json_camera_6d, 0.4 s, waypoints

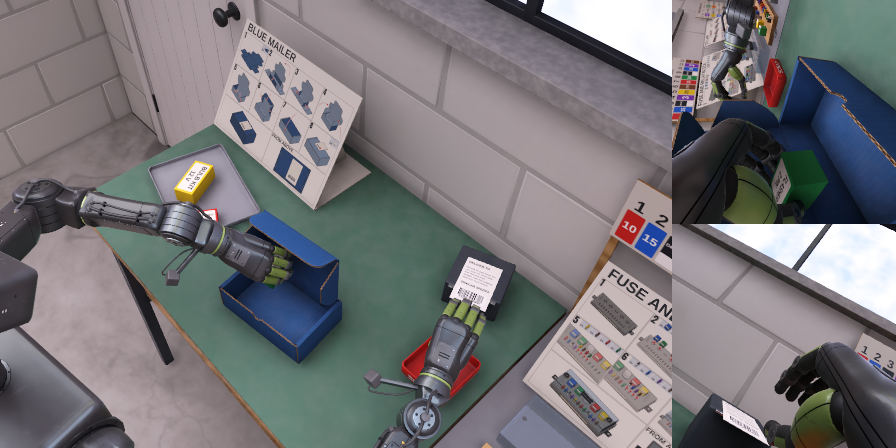R 227 173 1196, 41 -32 86, 21 -88 -43, 29, tips 15 25 124, 21 69 125, 4 69 125, -13 69 122, -27 71 109. L -128 89 1288, 42 12 90, -76 -49 42, 35, tips 14 -22 124, 21 -72 125, 4 -72 126, -13 -65 121, -28 -69 109. Base. Camera 2012, 0 -64 -77
{"right": {"position": [0.227, 0.173, 1.196], "rotation": [-0.889, -0.352, 0.292, 0.209, -0.880, -0.426], "gripper": 0.029, "thumb": [0.015, 0.025, 0.124], "index": [0.021, 0.069, 0.125], "middle": [0.004, 0.069, 0.125], "ring": [-0.013, 0.069, 0.122], "little": [-0.027, 0.071, 0.109]}, "left": {"position": [-0.128, 0.089, 1.288], "rotation": [-0.488, 0.865, 0.118, -0.764, -0.489, 0.421], "gripper": 0.035, "thumb": [0.014, -0.022, 0.124], "index": [0.021, -0.072, 0.125], "middle": [0.004, -0.072, 0.126], "ring": [-0.013, -0.065, 0.121], "little": [-0.028, -0.069, 0.109]}, "base": [0.000, 0.000, 0.000]}

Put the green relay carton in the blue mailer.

{"right": {"position": [0.227, 0.173, 1.196], "rotation": [-0.889, -0.351, 0.294, 0.207, -0.881, -0.425], "gripper": 0.029, "thumb": [0.015, 0.025, 0.124], "index": [0.021, 0.069, 0.125], "middle": [0.004, 0.069, 0.125], "ring": [-0.013, 0.069, 0.122], "little": [-0.027, 0.071, 0.109]}, "left": {"position": [-0.127, 0.095, 1.303], "rotation": [-0.488, 0.865, 0.119, -0.764, -0.489, 0.421], "gripper": 0.021, "thumb": [0.015, -0.033, 0.122], "index": [0.021, -0.065, 0.124], "middle": [0.004, -0.068, 0.125], "ring": [-0.012, -0.066, 0.121], "little": [-0.028, -0.069, 0.109]}, "base": [0.000, 0.000, 0.000]}
